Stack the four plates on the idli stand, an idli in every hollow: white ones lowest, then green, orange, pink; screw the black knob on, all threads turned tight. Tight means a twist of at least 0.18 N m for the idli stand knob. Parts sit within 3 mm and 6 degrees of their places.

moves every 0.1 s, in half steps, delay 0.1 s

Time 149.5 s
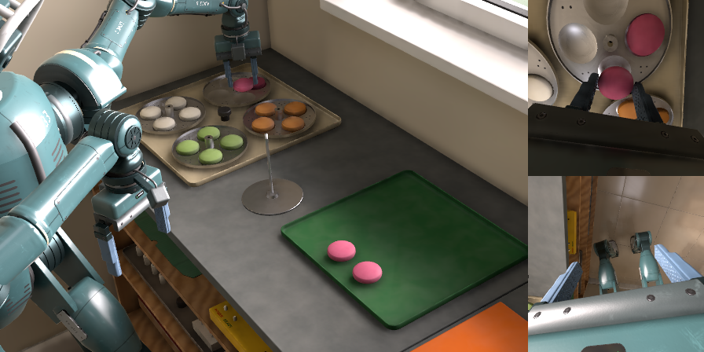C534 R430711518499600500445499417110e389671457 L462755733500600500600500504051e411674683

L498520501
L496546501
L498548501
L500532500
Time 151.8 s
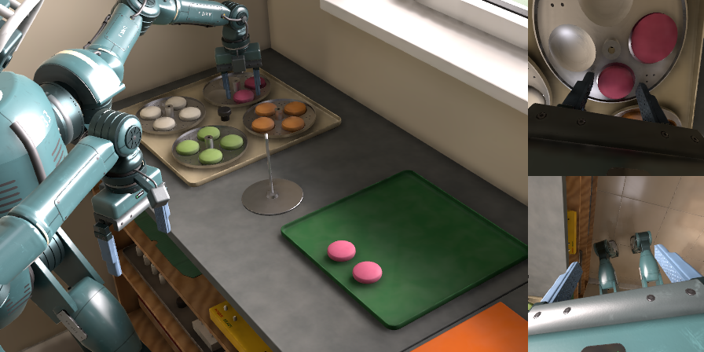C534 R430711518499600500445499417110e389671457 L461761733500600500600500504064e412676684

L514452464500510500500
L523460440500518500500
L530480419500522500500
L535496404499526502500e487472494
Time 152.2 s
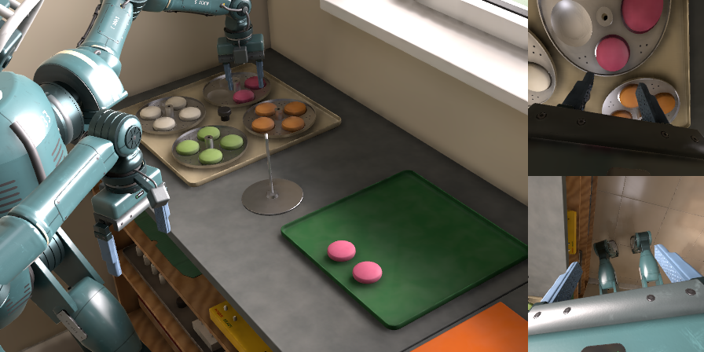C534 R430711518499600500445499417110e389671457 L465753724500600500600500494064e409669683

L536502398499530502500e493482496
L536502398498530499500
L536500398498528499500
L537500396500528500500
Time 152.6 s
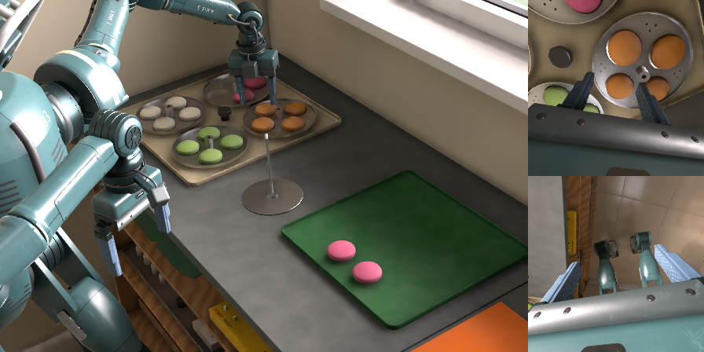C534 R430711518499600500445499417110e389671457 L473753699500600500595500470064e408663681

L536502398500528500500e519500497
L536502398498528499500
L536500398498528501500
L534502397499528502500
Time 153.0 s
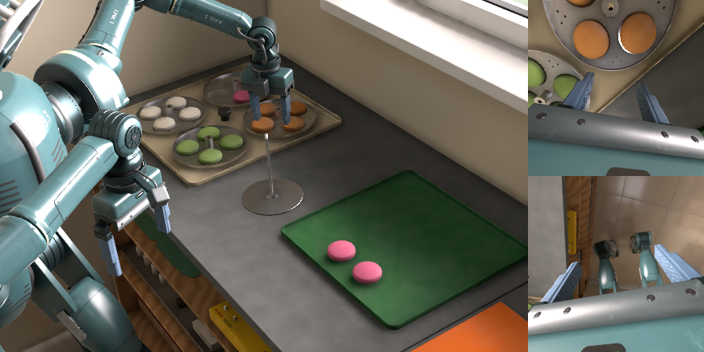C534 R430711518499600500445499417110e389671457 L480753679500600500588500453064e412663681

L537502396500528500500
L536502400500528500500e543528495
L534500397498530499500e547538494
L534500397498528499500
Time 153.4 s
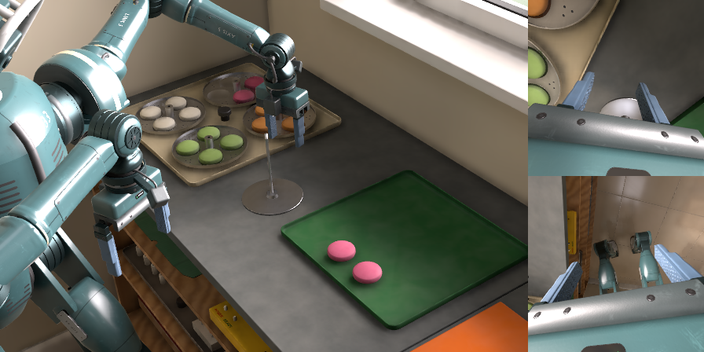C534 R430711518500600500445499417110e389671457 L488753656500600500576500435064e421666679

L534502399500528500500
L534502399499528502500
L536502398499528502500
L536502398498528499500
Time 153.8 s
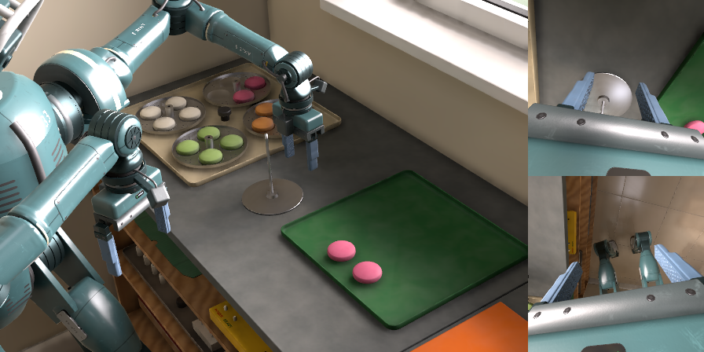C534 R430711518500600500445499417110e389671457 L496753631499600500557500418064e438679674

L534502397498528499500
L533500401500528500500
L533500401500528500500
L536502400500528500500
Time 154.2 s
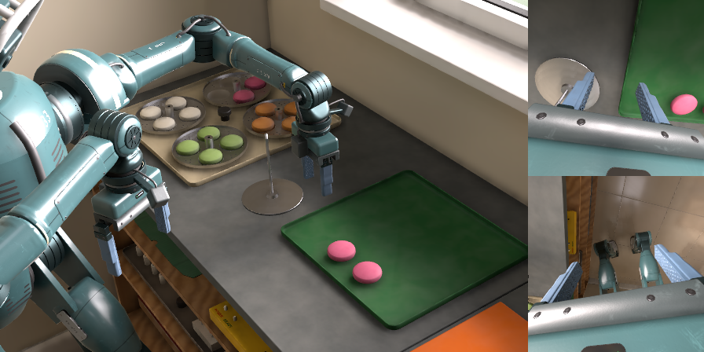C534 R430711518500600500445499417110e389671457 L503753611500600500541500409064e448689667

L536502398500528500500
L534502397498528499500e555532420
L534502399498528499500
L534502406500528500500
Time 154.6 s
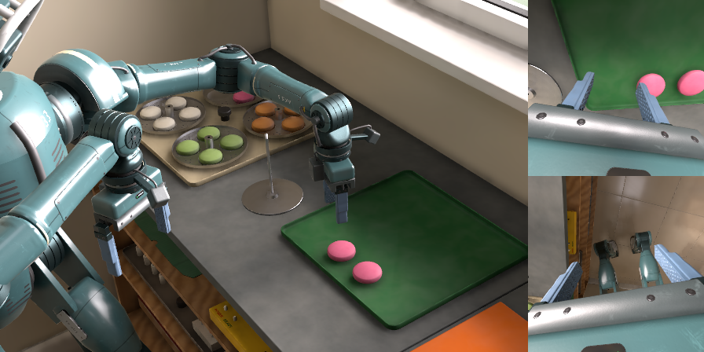C534 R430711518500600500445499417110e389671457 L511753589500600500520500402064e462700650

L530502413500528500500
L528506412498528499500
L531514409498524499500
L530518413498520499500
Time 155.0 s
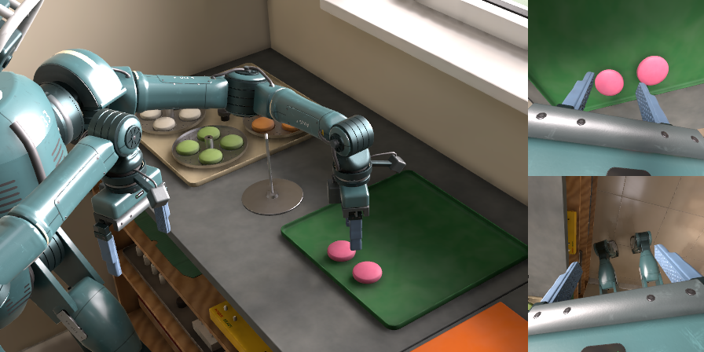C534 R430711518500600500445499417110e389671457 L518753569499600500498500400064e470703631

L523516432501516498500
L514512456501512498500
L507506481
hold
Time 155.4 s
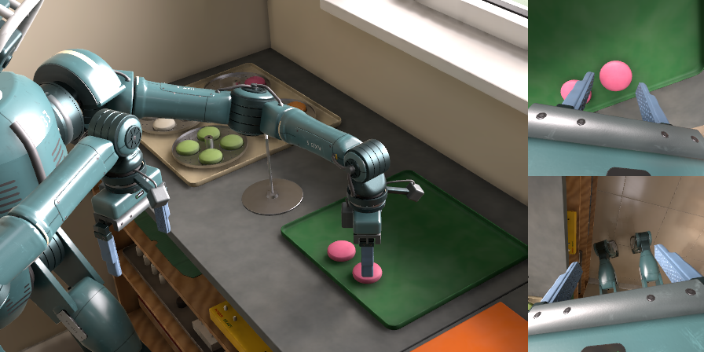C534 R430711518500600500445499417110e389671457 L522756555499600500487500401064e473704614

L500500500
hold
L500508500
L499524504
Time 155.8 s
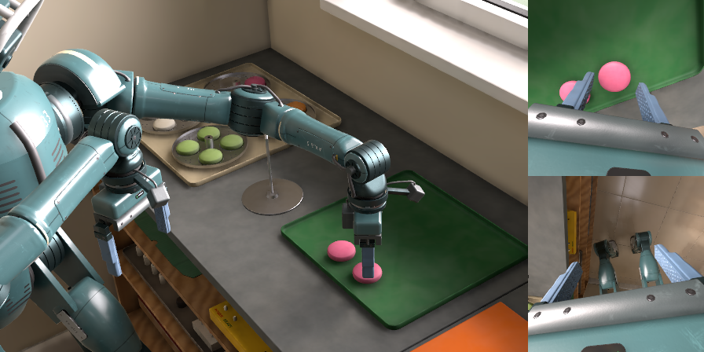C534 R430711518500600500445500417110e389671457 L522757555500600500487500401064e473704613

L497530503
L499524502
L500514500
L500506500
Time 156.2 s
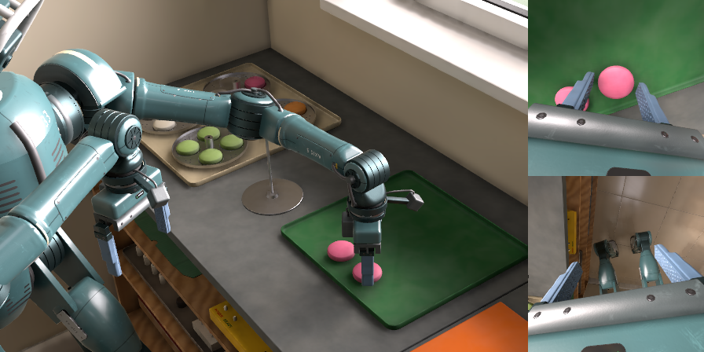C534 R430711518499600500445500417110e389671457 L522762556499600500487500401064e473706613

hold
hold
L500500500500500500487
hold
hold
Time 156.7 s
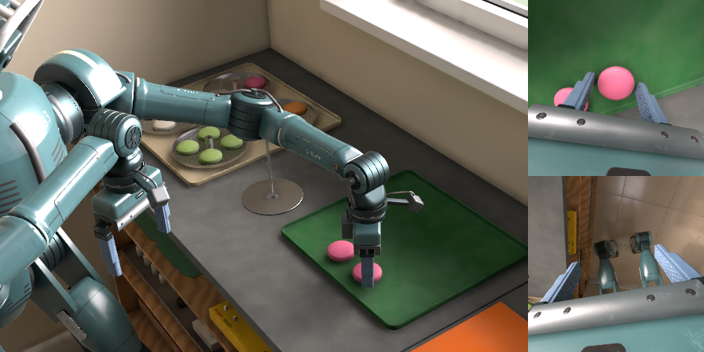C534 R430711518499600500445499417110e389671457 L522762556500600500487500401058e473707613

hold
L500496500
L499478504
L497458510
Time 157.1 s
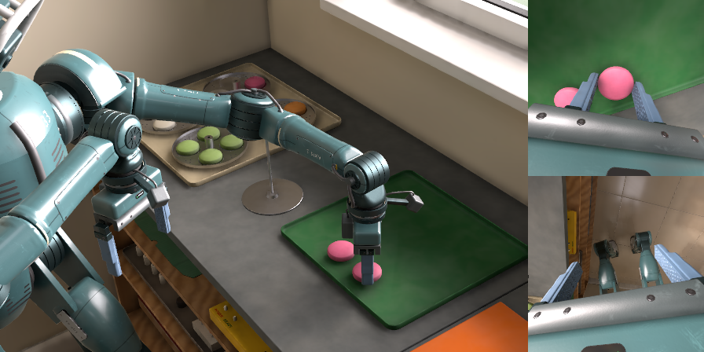C534 R430711518499600500445499417110e389671457 L522761556499600500487500401052e473707613

L483450539500494500500
L470456573500490500500
L462470593500488500500
L458482599500486500500
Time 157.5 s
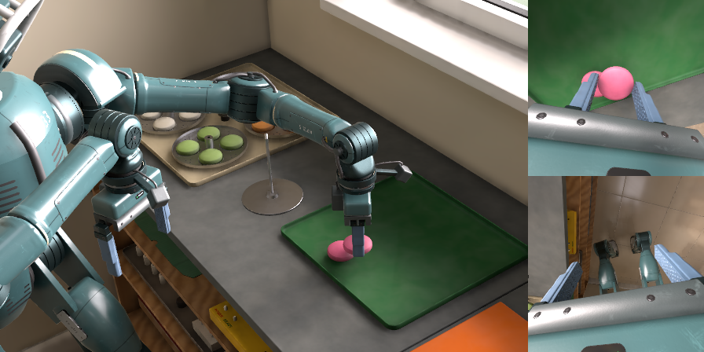C534 R430711518499600500445500417110e389671457 L516751570500600500494500400052e471703630

L457488602500486500500
L455488602499486502500
L456488600499486502500
L457488602502486501500
